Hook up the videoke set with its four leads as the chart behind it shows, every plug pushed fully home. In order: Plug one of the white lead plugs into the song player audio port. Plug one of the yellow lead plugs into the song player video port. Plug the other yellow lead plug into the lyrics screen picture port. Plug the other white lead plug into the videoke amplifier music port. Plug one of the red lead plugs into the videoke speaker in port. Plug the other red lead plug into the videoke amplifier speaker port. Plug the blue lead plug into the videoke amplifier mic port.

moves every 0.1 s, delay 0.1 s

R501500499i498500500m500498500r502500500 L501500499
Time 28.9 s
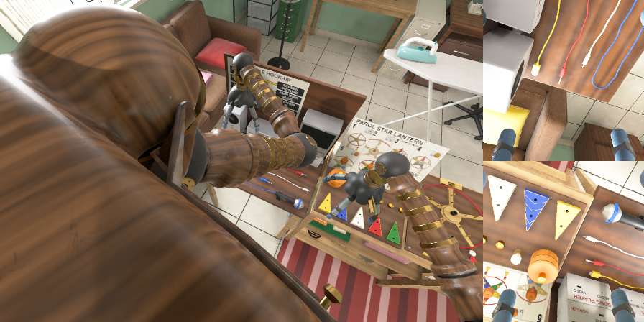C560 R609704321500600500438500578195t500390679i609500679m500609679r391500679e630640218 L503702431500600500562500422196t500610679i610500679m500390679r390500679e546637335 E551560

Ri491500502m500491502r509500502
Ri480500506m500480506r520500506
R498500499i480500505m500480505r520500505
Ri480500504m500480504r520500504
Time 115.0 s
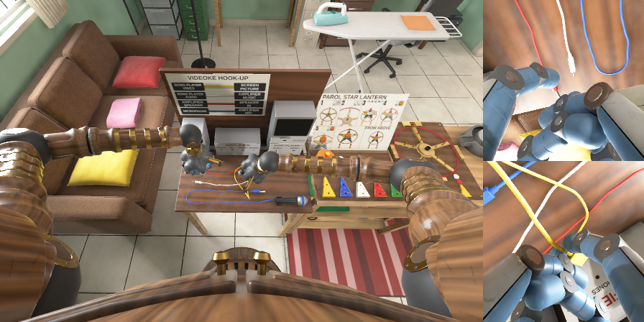C560 R514732366475591532479462590000t500521647i513500680m500476606r492501678e624633308 L458717361497600507536508407000t500479647i520500679m500524606r481500679e370610320 E500560

R545499503500507500500 L525501503504518501500e519495520
R545500505500506500500 L525502503504517501500t500493489e519496518
R544501506501505500500 L524502503504517500500e518497516
R542503507502503500500 L524501503504518500500m500502506
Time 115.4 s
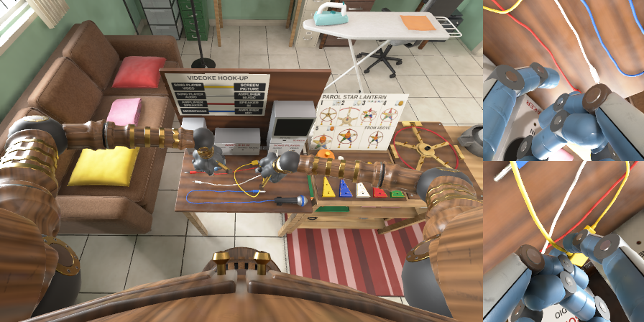C560 R534732369477591535488462592000t500521648i513500680m500476606r492501678e636629299 L469719363498599513509513401000t500479646i520500679m500524606r481500679e378608328 E500560

R541505508503501500500e519486488 L524502503505518500500
R541506509503500500500e517484491 L524502503505517499500
R540508510503499500500e515486492 L524502503504517499500t500493492
R537507512503500501500e512489493 L523501503504518499500
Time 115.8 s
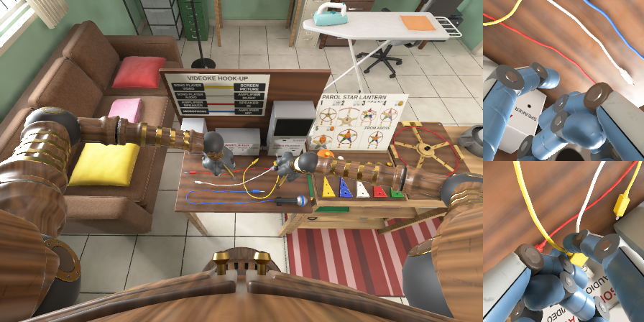C560 R550735372477589539489458590000t500521648i513500680m500476606r492501678e642624294 L479720365502598519486519403000t500479646i520500679m500525606r481500679e383607332 E500560

R534506513503501501500 L523501503504518498500t500493493
R528504515502504500500 L523502503504518498500
R521502517501507499500 L522502503504518498500
R515501519500510500500 L522501504504517497500t500493489e514494510
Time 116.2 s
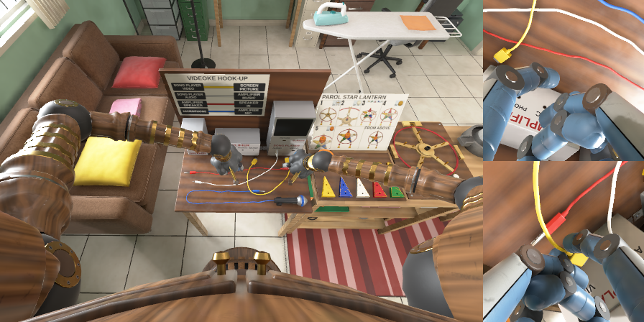C560 R565738380479588543494455589000t500521648i513500680m500476606r492501678e646622290 L491721367511597523457526414000t500479647i520500679m500524606r481500679e391605338 E500560

R511500519500510500500 L523502504504517497500e515493511
R507500511501506499500 L524505505504518497500
R502499503501502499500 L526508508503518497500
L530515512502517498500
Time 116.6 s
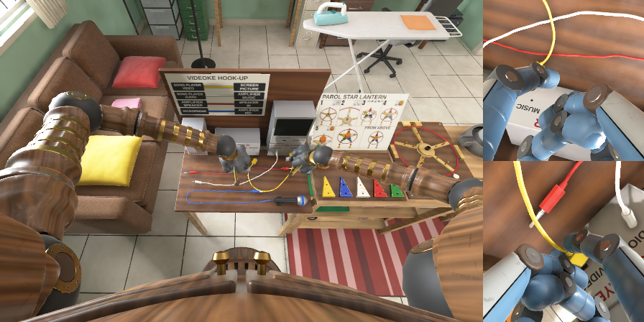C560 R569738386483588545502455589000t500521648i513500680m500476605r492501678e645624290 L501723370520595524439531427000t500479645i520500679m500524606r481500679e397603341 E500560

L533523517501516498500t500493492e539503513
L533529520501514498500e545506512
L530529520501511499500t500493493
L518517512500506499500
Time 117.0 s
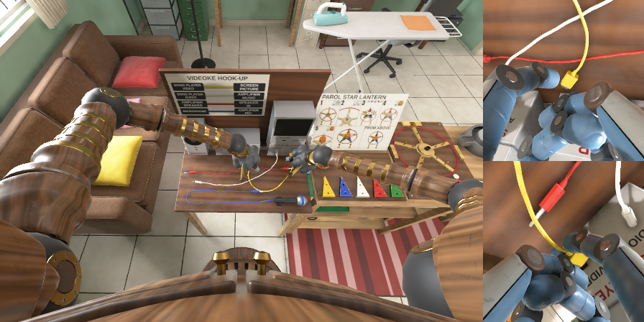C560 R569739386483588545503455589000t500521647i513500680m500476606r492501678e644624290 L516734378527594520424534444000t500479647i520500679m500525606r481500679e413604346 E500560

L505504503
L498499499501500500500t500493489
hold
hold
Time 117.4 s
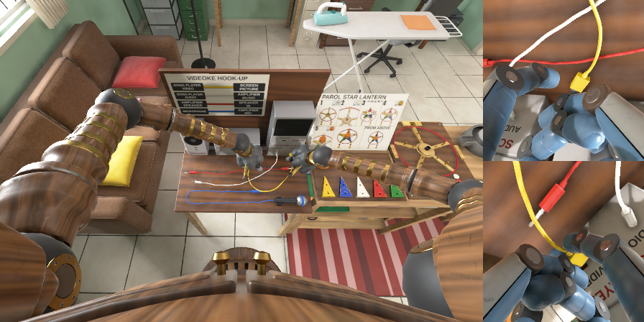C560 R569738386483588545503455589000t500521648i513500680m500476605r492501678e644624290 L519737380528594520422534447000t500479646i520500679m500524606r481500679e419606347 E500560

Lt500493491
hold
Lt500493492
R498499499 L497499498t500493492
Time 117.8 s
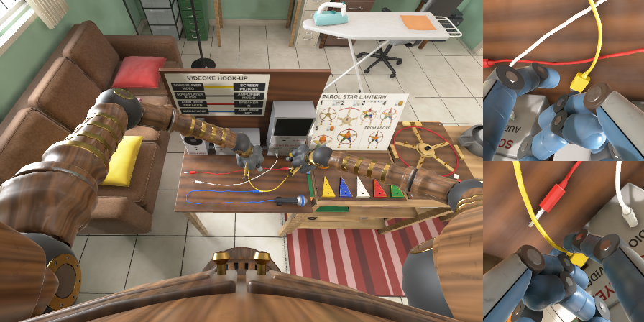C560 R569739386483588545503455589000t500521647i513500680m500476606r492501678e644624290 L519737380527594520422534447000t500479646i520500679m500524606r481500679e419606347 E500560

Lt500493493
hold
hold
L500500499t500493489
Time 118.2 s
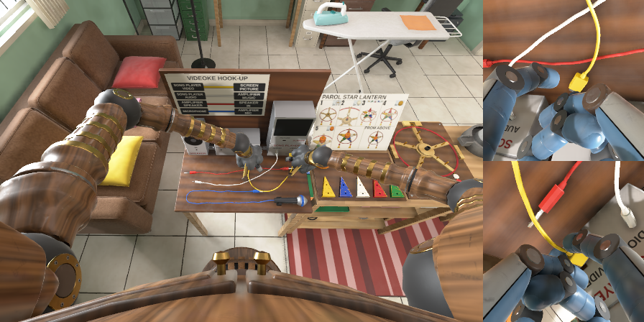C560 R569739386483588545503455589000t500521648i513500680m500476606r492501678e644624290 L519737380528594520422534447000t500479648i520500679m500524606r481500679e419606347 E500560

R501499501
R505499503
R507499504
R505499504
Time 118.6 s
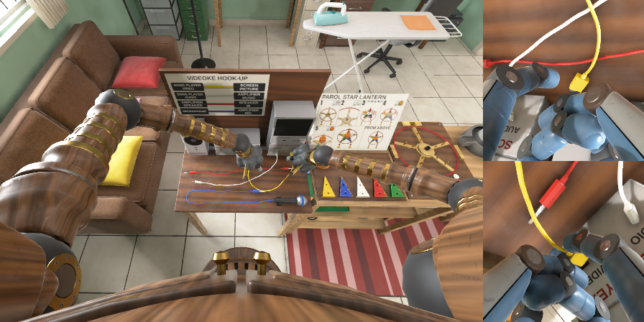C560 R571739387483588545503455589000t500521647i513500680m500476606r492501678e645623291 L519737380527594520422534447000t500479646i520500679m500524606r481500679e419606347 E500560

R503499504 Lt500493492
R502499504
R500499504 Lt500493493
R499499506
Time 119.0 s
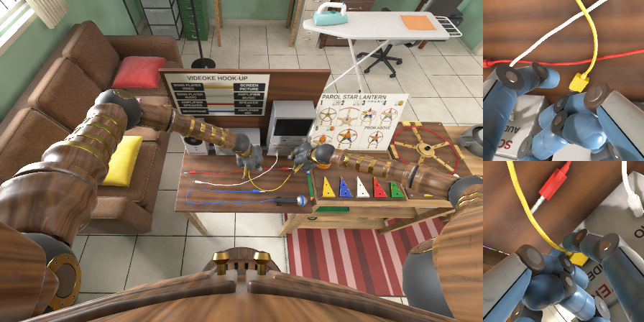C560 R572739389483588545503455589000t500521648i513498680m500476606r492499678e644623292 L519737380527594520422534447000t500479647i520500679m500525606r481500679e419606347 E500560

R499499507i495503497r497502501
Ri492507496r496505501e497497509 Lt500493489
Ri490512495r496510502
Ri490513496r499513501
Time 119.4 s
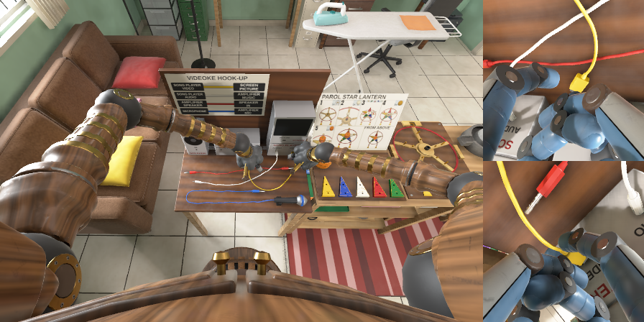C560 R572739391483588545502455589000t500521648i510495678m500476606r487497680e644622294 L519737380527594520422534447000t500479646i520500679m500524606r481500679e419606348 E500560

Rt500507489i493513497r504513499
Ri497513499r510512496
Lt500493492
R496497504501500501500
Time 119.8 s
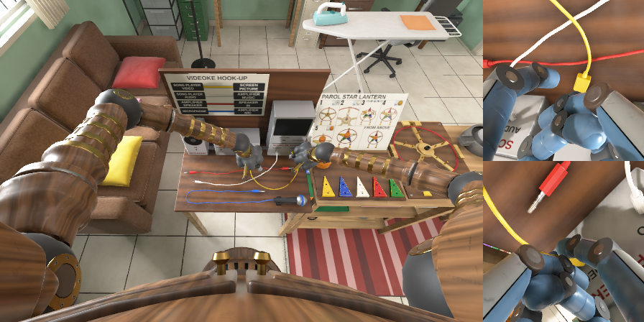C560 R572739390484588544503455589000t500521646i505498677m500476606r483504682e644622294 L518737380527594520422534447000t500479646i520500679m500525606r481500679e419606348 E500560

Lt500493493
hold
hold
Rt500507493i509503502 Lt500493489
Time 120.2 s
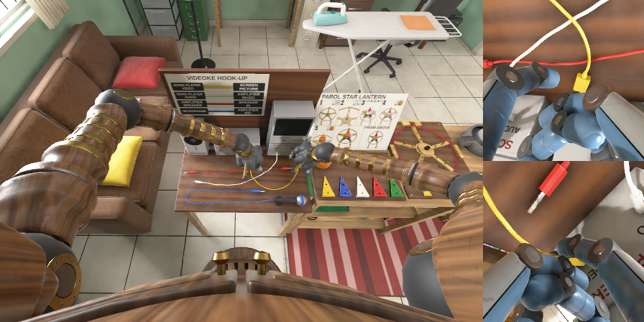C560 R572739390484588544503456590000t500521646i505498677m500475605r484504683e644621294 L518737380527594520422534447000t500479647i520500679m500524606r481500679e419606348 E500560

Ri508504502
Rt500507490i508506502
R495498504i511509503
Ri512512505
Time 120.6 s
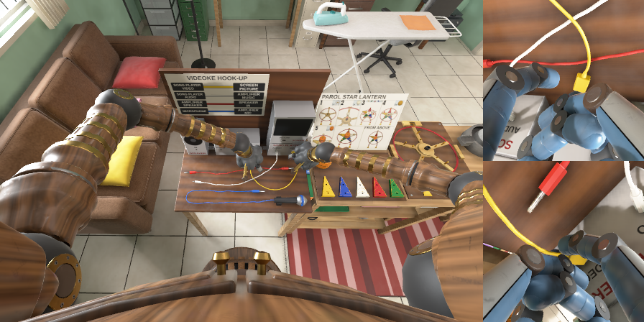C560 R572739390484588544503456590000t500521645i509497677m500476606r487502681e644622294 L518737380527594520422534447000t500479646i520500679m500524606r481500679e419606348 E500560

R494498504i511514505 Lt500493492
R494497504
R494497504 Lt500493493
R494497504
